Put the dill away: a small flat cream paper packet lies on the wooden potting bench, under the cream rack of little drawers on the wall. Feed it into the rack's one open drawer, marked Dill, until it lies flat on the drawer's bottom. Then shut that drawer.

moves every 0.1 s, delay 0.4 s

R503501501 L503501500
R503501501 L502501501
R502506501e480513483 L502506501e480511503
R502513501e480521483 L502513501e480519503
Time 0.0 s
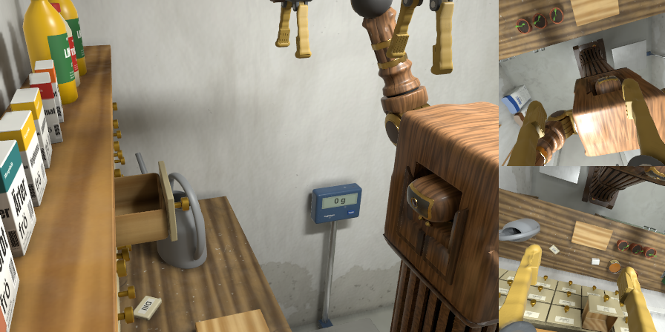C526 R519547472500600501527501404100e575524520 L560540414500600500473500596100e619521377

R502522501e481528484 L502522501e480527503
R503529501e481532486 L502528501e481530501
R503532501e482533487 L502532501e482531500
R503530501e482533486 L503530500e482531500
R502527501e482533485 L503528500e482531501
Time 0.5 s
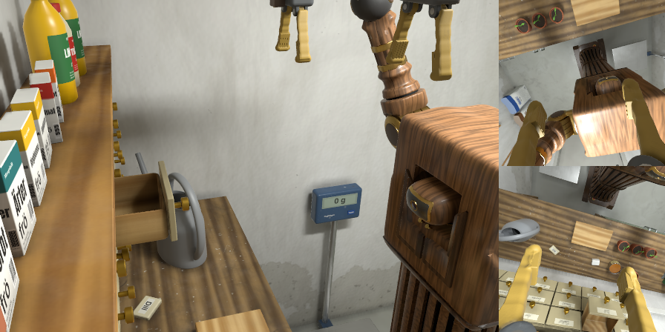C526 R519549473500600501527501404100e575525520 L560543414500600500473500596100e619523377

R502526501e481533484 L503526500e481531502
R502527501e481533484 L502526500e481531503
R502527501e481533485 L502526501e480531503
R503527501e482533485 L502526501e481531503
R503527501e482533485 L502527501e481531502
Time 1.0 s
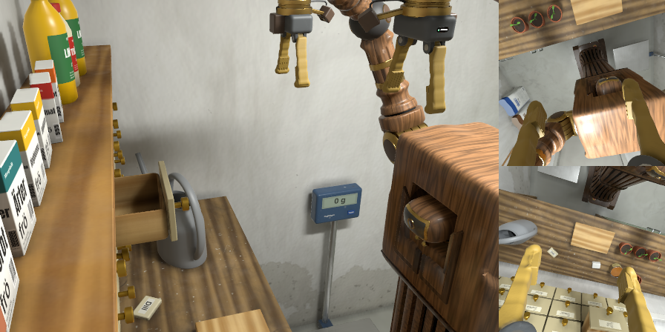C526 R519562473500600501527501404100e575536521 L561555414500600500473500596100e619534376

R503527500e482533485 L502527501e481531502
R502527500e482532485 L502527501e481531502
R502525500e482532484 L502525501e481531502
R502524501e482532484 L502524500e481530503
R503519501e481532482 L502519500e480530505
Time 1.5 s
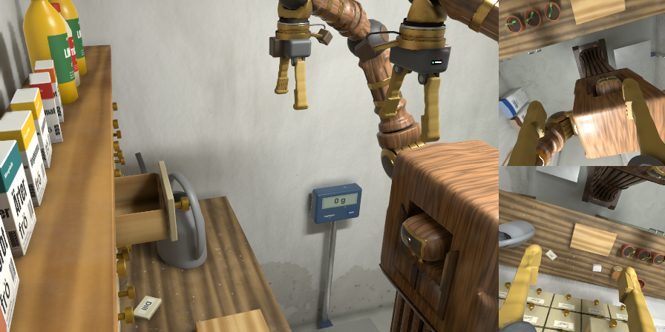C526 R519573473500600501527501404100e575548521 L561567414500600500473500596100e619545376

R503513501e481526482 L502513500e480524506
hold
hold
L503501501
hold
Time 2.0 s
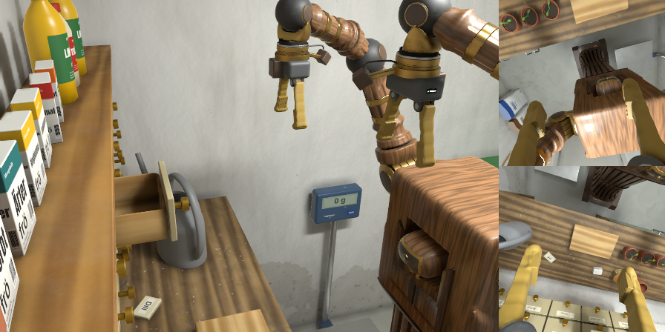C526 R519583472500600501527501404100e575559520 L560577414500600500473500596100e619556376

hold
hold
R499506501500496502500
R494513502500492503500
R487524503502484506500
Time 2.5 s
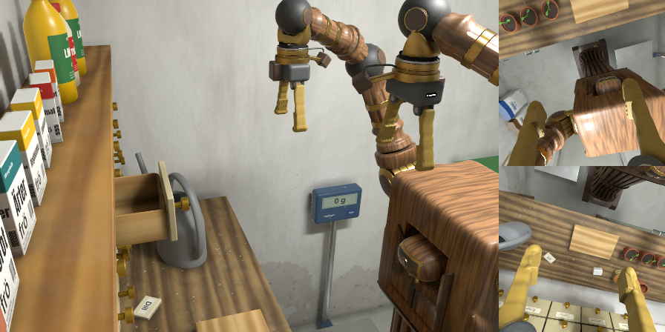C526 R519584472500600501527501404100e574561520 L561578414500600500473500596100e619559377

R480534504503477508500
R474544505505470510500
R469550505507466511500
R466554505509463512500
R465556505511462512500e465519504
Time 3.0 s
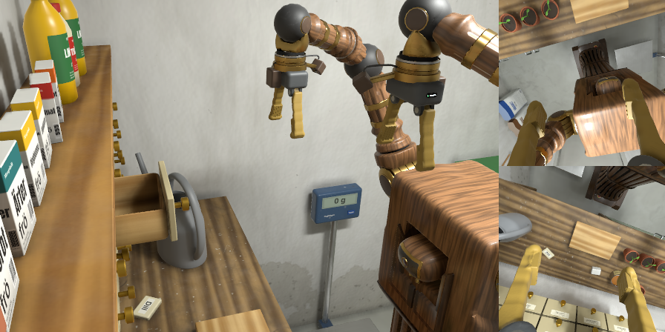C526 R516589473496600502538503408100e574562522 L561578414500600500473500596100e619559377

R465557506513462512500e464521502
R465558506514463512500e463522500
R464559506516463511500
R463559505517464511500
R462560505519464511500
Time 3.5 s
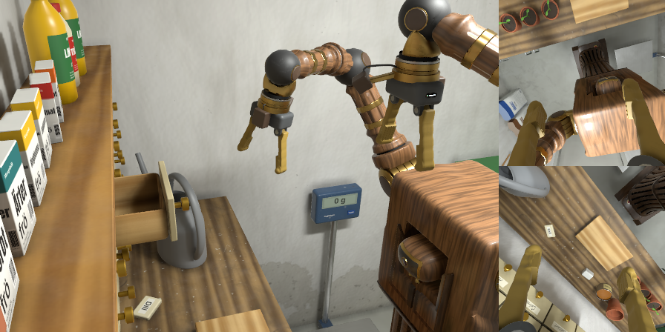C526 R502610475479597507576521438100e568566529 L561578414500600500473500596100e619559377

R462561506520465510500e462524484
R461562506522466510500e460527480
R460563507523467510500
R459565506525468510500
R458566506526469509500e458534464
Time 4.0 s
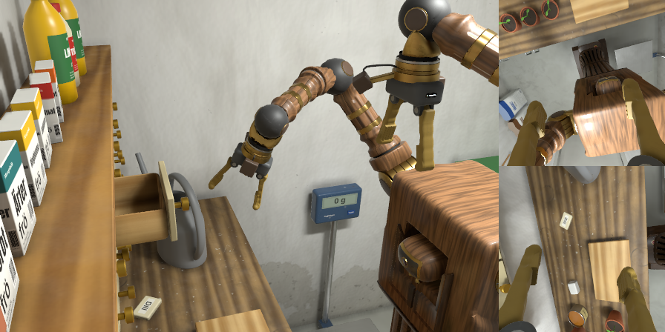C526 R485635477459590514590542491100e559573532 L561578414500600500473500596100e619559377

R458568506527470509500e456540459
R456569507528472509500e456547457
R455570507529474509500e457555453
R455570507530475509500e458564451
R455569506530477509500e462572451
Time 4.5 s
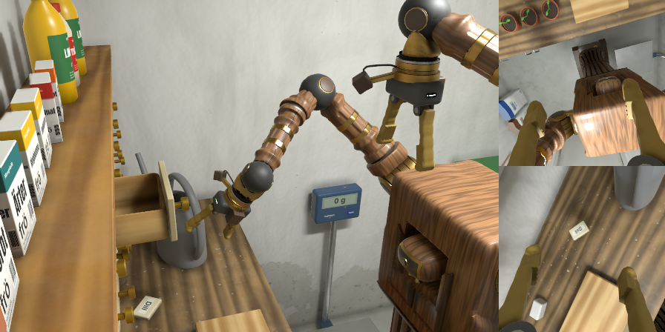C526 R468662480441578520576545547100e547581525 L561578414500600500473500596100e619559377

R456567507529480509500e466580453
R460562506526483508500
R466554505523487507500
R475540504517490506500
R484527503512493505500
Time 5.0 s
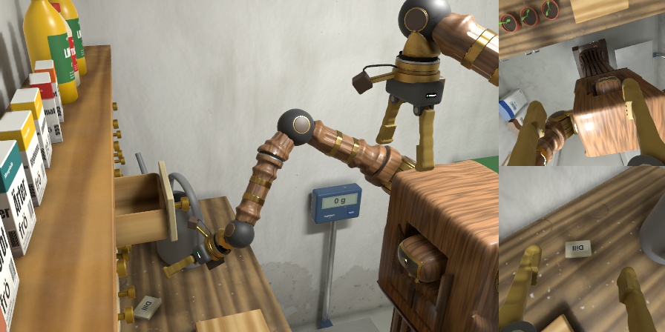C526 R448691482425562525547523585100e532599510 L561578414500600500473500596100e619559377

R492514502507496503500
hold
hold
hold
hold
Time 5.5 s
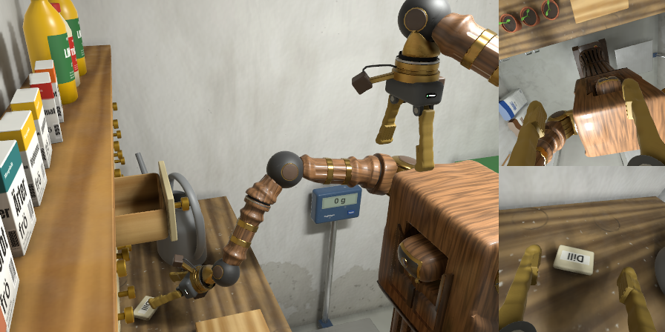C526 R435711484417549527531501595100e525622497 L561578414500600500473500596100e619559377

hold
hold
R503498502
hold
R503498503
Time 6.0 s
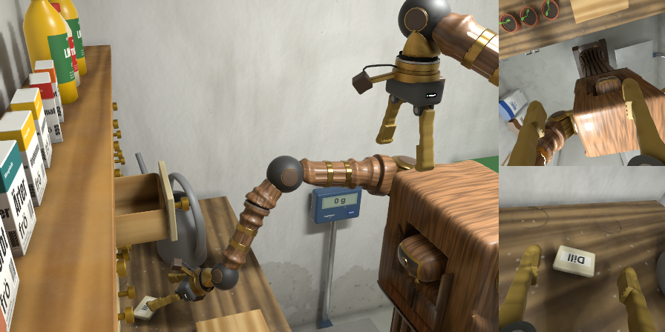C526 R434711484416548527530500595100e524625496 L561578414500600500473500596100e619559377

hold
hold
hold
R498505502500501501500
R492513503501501502500
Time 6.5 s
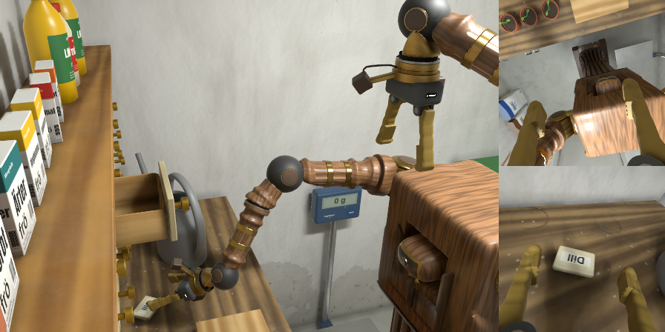C526 R434711484416547527530500595100e524625496 L561578414500600500473500596100e619559377

R487522505501501502500
R484527506501501503500
R487526506
R491522506
R496517505
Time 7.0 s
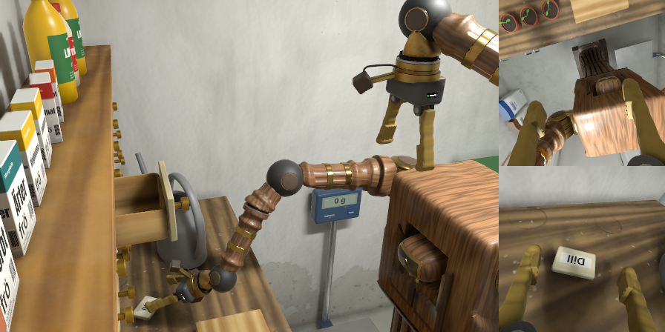C526 R432714484416546528531500595100e524627495 L561578414500600500473500596100e619559377

R498514504
R502509503
hold
hold
R507497502501500500470
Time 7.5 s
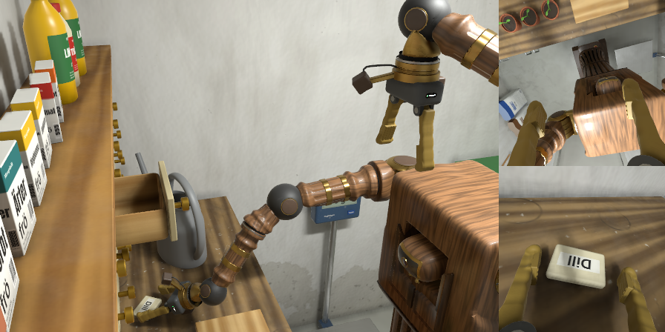C526 R426724486415545529532500595100e524643493 L561578414500600500473500596100e619559377

hold
R506497502
R506497502500500500500
hold
hold
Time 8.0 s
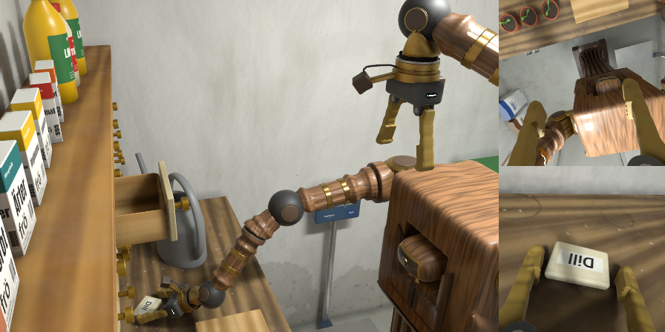C526 R425727486415544529532500595087e525647493 L561578414500600500473500596100e619559377

R507496502
R507490502e502514502
R508482502500500500496
R510473503
R514465504
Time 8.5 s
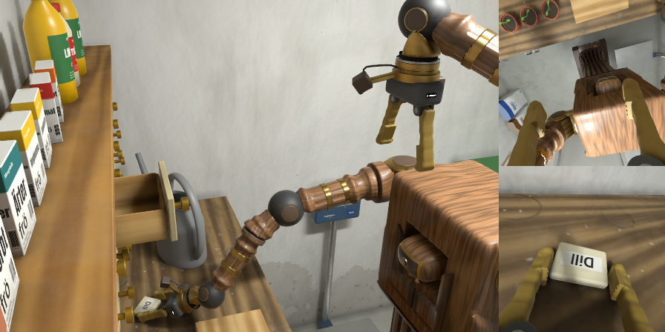C526 R425726486415544529532500595073e525647492 L561578414500600500473500596100e619559377

R521457505500501500500
R528451506500502500500
R531449507500503500500
R531451507e504462507
R525460506501503500500
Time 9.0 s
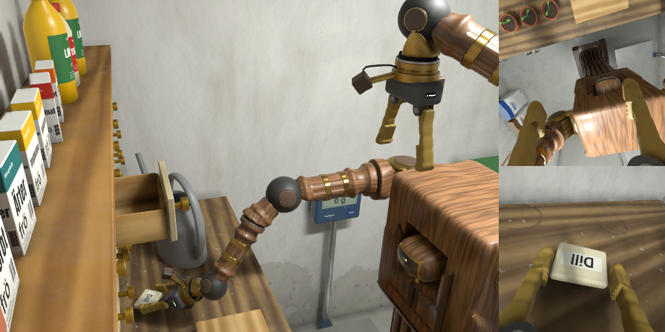C526 R427718486415544528531500595072e524639495 L561578414500600500473500596100e619559377

R519471505
R511483504
hold
hold
hold
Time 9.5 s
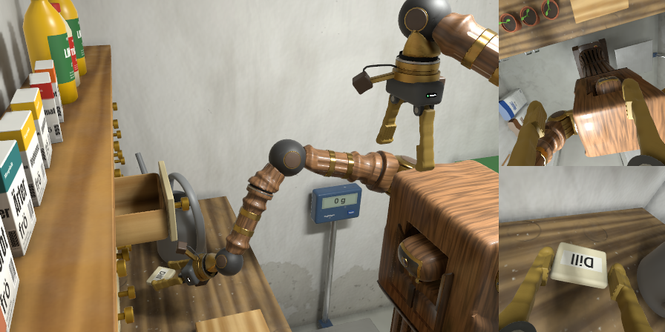C526 R438699488416544530534500594072e526615499 L561578414500600500473500596100e619559377

hold
hold
hold
R503499502
hold
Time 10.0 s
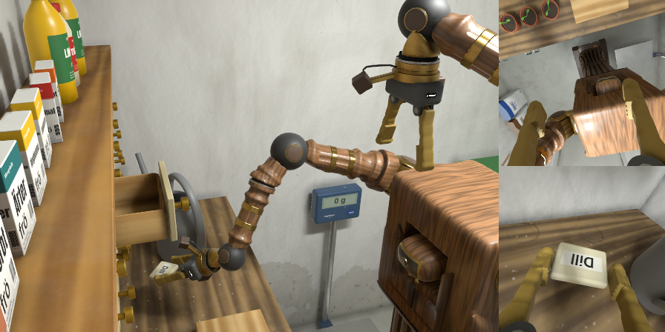C526 R439697489416544531535500594072e527611500 L561578414500600500473500596100e619559377

hold
R503499501
R503499501
hold
hold
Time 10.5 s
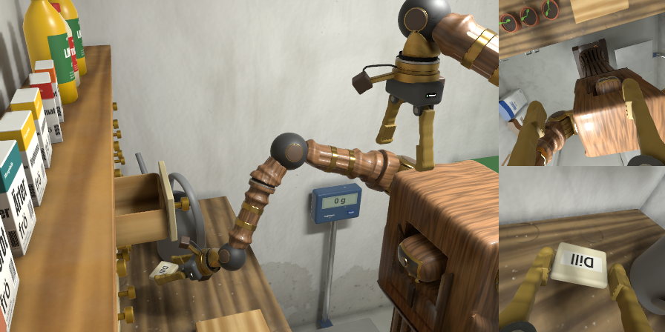C526 R439697489416544531535500594072e527611500 L561578414500600500473500596100e619559377

R503498501 L502498501
R503494501e496511495 L502494501e481500502
R503488501e496505495 L502489501e481493502
R502480502e496497495 L502482500e482486501
R502474502e496491495 L502476500e482480503
R503469502e497486495 L502469500e481478505
R503467501e497484495 L503467501e480477506
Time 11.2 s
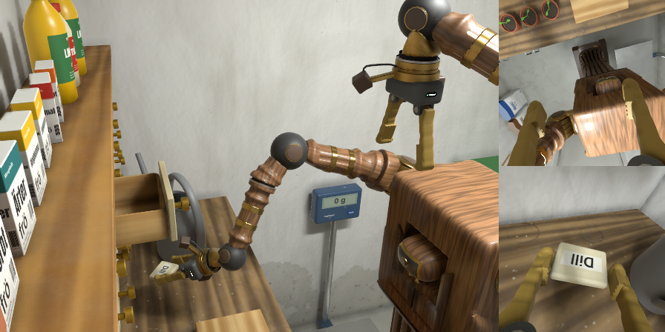C526 R439696488416544531535500594072e527610500 L561577414500600500473500596100e619558377

R503468501e497486494 L503469501e480477505
R502470501e496488494 L502471501e481478503
R503471501e496489494 L502472500e481477503
R503471502e496488494 L502472500e481477503
R503473502e495489494 L502474501e481477502
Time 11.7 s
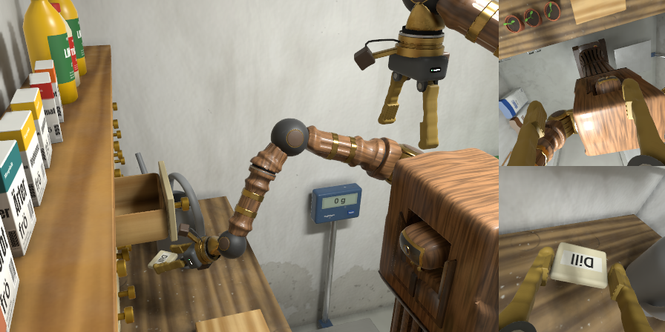C526 R439686489416544531535500594072e527600501 L560567414500600500473500596100e619549378

R503473502e495490494 L503474501e481477502
R502472501e495490494 L503473501e480478502
R502471501e496489494 L502472500e481477503
R502471501e496489494 L502472500e480477503
R503472502e495489494 L502473501e480477502
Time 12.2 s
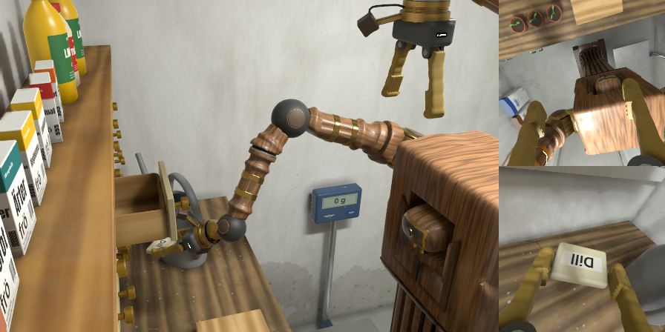C526 R439674489416544531535500594072e528588501 L560555414500600500473500596100e619538378

R503472502e495489494 L503473501e480477502
R503472502e495490493 L503473501e480477502
R503472502e495490493 L502473500e480478502
R503472501e495490493 L502473501e480478503
R503474501e495491493 L502474501e480478502
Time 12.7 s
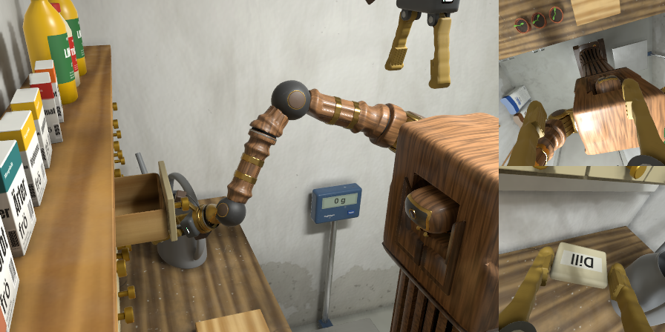C526 R439663488416544531535500594072e528577501 L560544414500600500473500596100e619526378

R503478501e494494493 L502478501e481478500
R503484502e494500493 L503484501e482482498
R503490502 L503491500
hold
hold
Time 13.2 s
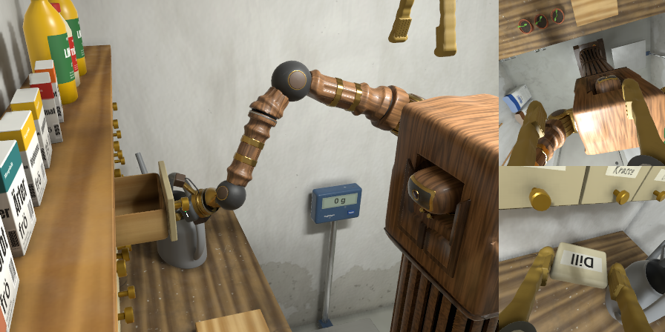C526 R439651488416544531535500594072e528566501 L560533414500600500473500596100e619515378

hold
hold
L502499501
hold
R504496500500500500500
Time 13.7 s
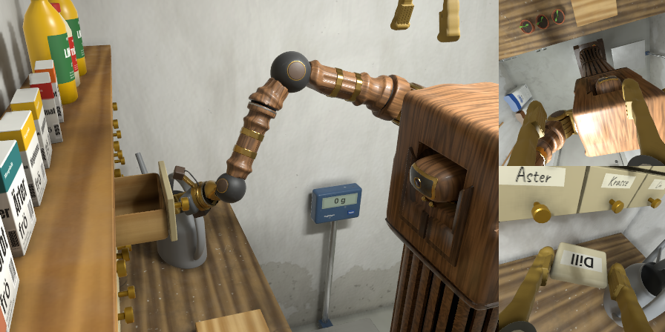C526 R439648489416544531535500594072e527561501 L561529414500600500473500596100e619510377

R507489497500498499500
R511478492499495498500
R517465486499492497500
R523453481499489496500
R528441476499487495500e520459508
R531434473499485494500e526455510
R533430471499484493500e531455510
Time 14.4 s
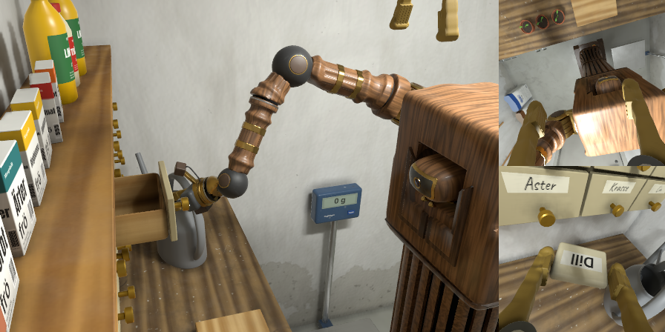C526 R441644487415546528531500595072e528558501 L560529414500600500473500596100e619510377

R534429470499484493500e535457506
R535428469499484492500e538460501
R534429467500484492500e538464495
R532430462500483493500e535472490
R528433455500484493500e524483490
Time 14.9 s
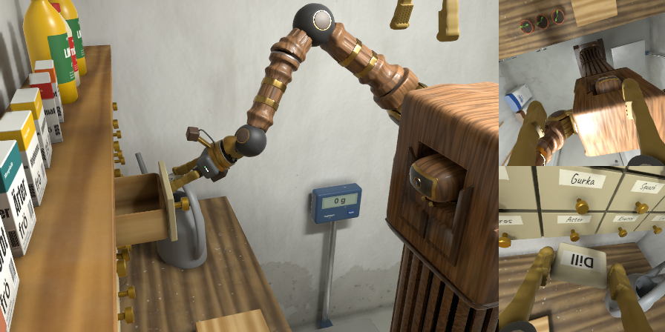C526 R452619476415552510512500599072e540537507 L560529414500600500473500596100e619509377

R524437447500485494500e507496492
R519444440501486494500
R513452433501488494500
R507461428501490494500
R502471424500492495500
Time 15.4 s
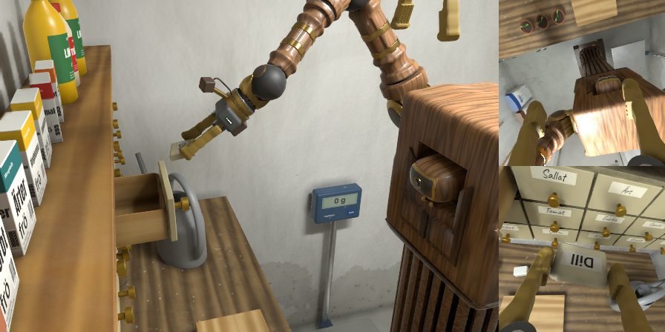C526 R464591460421561492489500599072e561518509 L561529414500600500473500596100e619510377

R498481425500495496500
R496489431500497497500
R495495444500498498500
R496498459
R498499475500499500500
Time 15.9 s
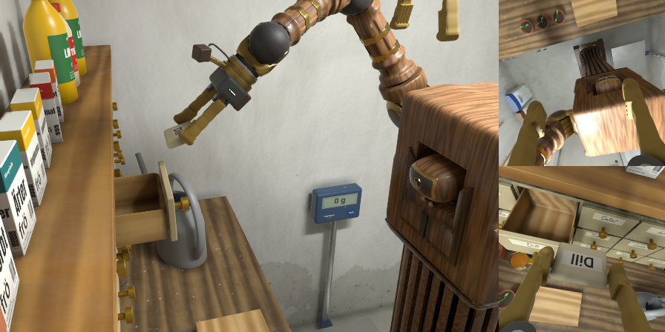C526 R466573431429568482475500597072e559520503 L560529414500600500473500596100e619510377

hold
hold
hold
hold
hold
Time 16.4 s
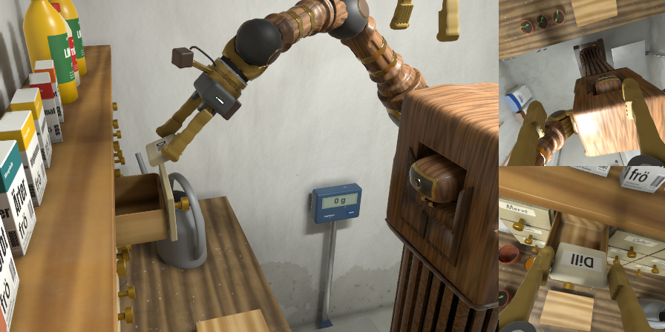C526 R463571411431570481473500596072e553529484 L560529414500600500473500596100e619510377

R498505500500500499500
R493512499
R486523498501500498500
R483532497501500498500
R482538495502499498500
R483539494502499498500
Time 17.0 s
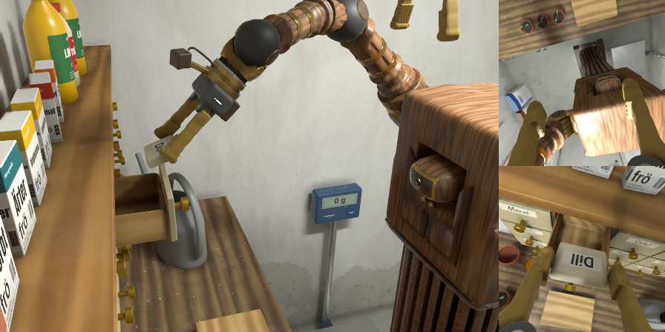C526 R462572410432570481473500596072e552530483 L561528414500600500473500596100e619510377

R487535495
R491533496
R496533497501499500500
R499534498
R501531499502498499500
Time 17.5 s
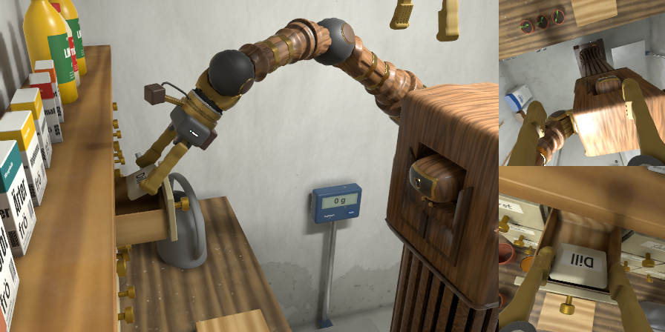C526 R453585408434573482472499596072e545541477 L560529414500600500473500596100e619510377

R504527500
R507522501
R510519502
hold
R515512503502498499511
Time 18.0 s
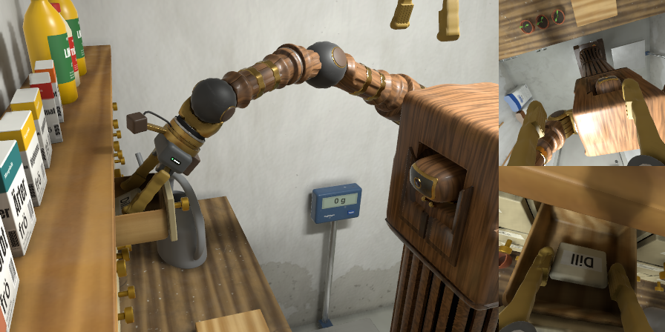C526 R446595406434573482473499596072e541551472 L560528414500600500473500596100e619510377

R516512503
R516511503502498498500
hold
hold
hold
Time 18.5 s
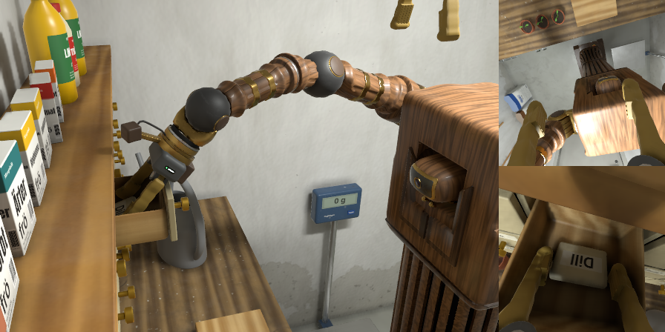C526 R444598406434573482473499596081e540555471 L560528414500600500473500596100e619510377

hold
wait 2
R517511503
hold
R516511504
R517506505
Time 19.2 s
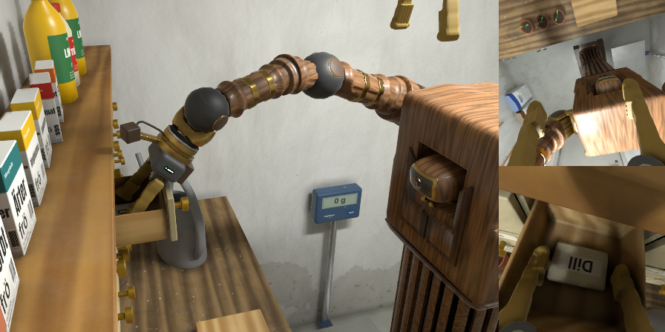C526 R444598406434573482473499596083e539556470 L560528414500600500473500596100e619510377

R518500505
R522491504
R527483505502498499500e503503492
R533474507501498500500e507489499
R537466509500499502500e510479505
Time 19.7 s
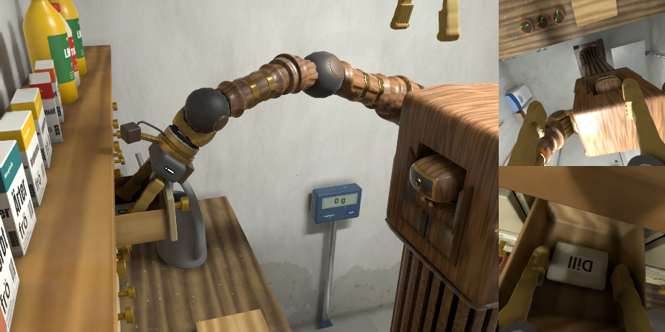C526 R444598406434573482473499596083e539556471 L560529414500600500473500596100e619510377

R535474509e504490506
R526488506501499500500e493508503
Re482525499
Re477534497
Re476537496
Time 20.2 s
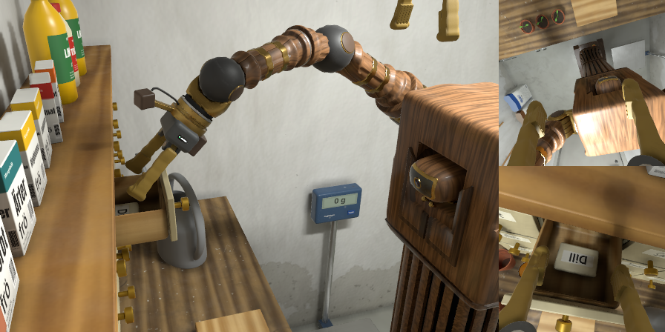C526 R450584408432571481473500596083e545544474 L560529414500600500473500596100e619510377

R508502503500500501460e479532497
R518496507499500505460e488513507
R531495509497500510460e499493515
R541501511496500515460e510480516
R544512512494500518468e516478509
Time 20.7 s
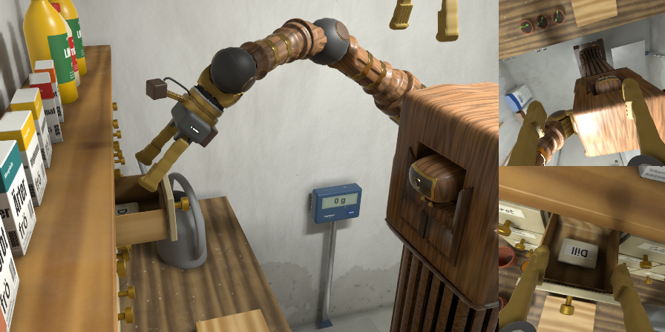C526 R454582408433571481473500596083e543541480 L560529414500600500473500596100e619509377

R535524510494500519500e512489496
R521529506494500518500
R502526501495500514500
R488519497497499510500
R478511494
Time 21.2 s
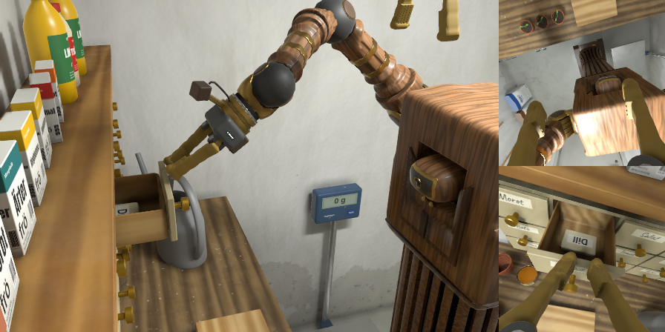C526 R466584412421557478473500596016e547532490 L561528414500600500473500596100e619510377

R471505493
R466501491
R461500490e473545478
R458500489e472550477
R459500490e472555476
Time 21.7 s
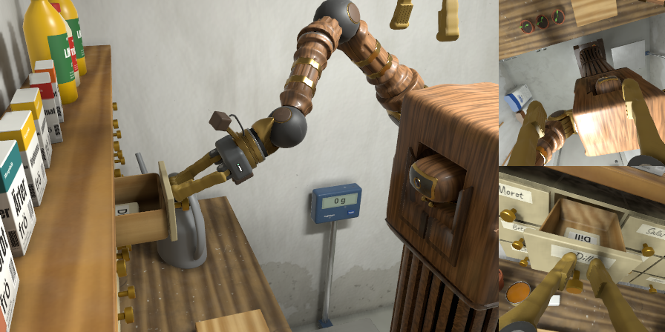C526 R463592411412541475473500596016e549532486 L560529414500600500473500596100e619510377

R467500492
R477499495
R486499497
R491499498e485543485
Re486538488
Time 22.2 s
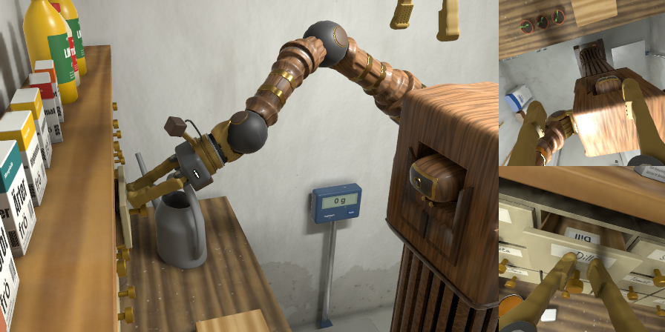C526 R446592406413542475473500596016e542542480 L560529414500600500473500596100e619509377

R501500502
R504500503
hold
hold
hold
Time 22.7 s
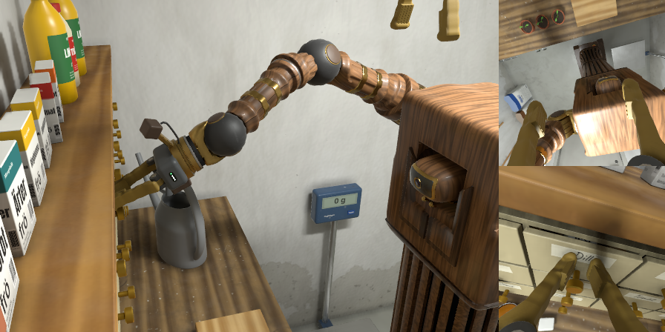C526 R438592404413542475473500596016e539551477 L560528414500600500473500596100e619510377

R513499504
R521498507500500500540
R534495512500500499540
R545493517501500498540
R551492521501501496540e506480516
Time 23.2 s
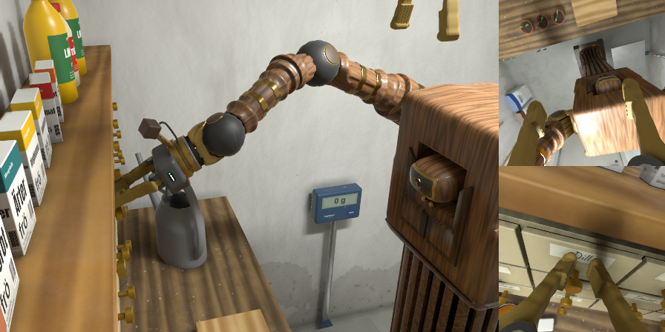C526 R438592404413542475473500596016e538551477 L560528414500600500473500596100e619510377

R550493522501501495540
R541495519501501495534
R531497514
R519498509
R511499504501500498500
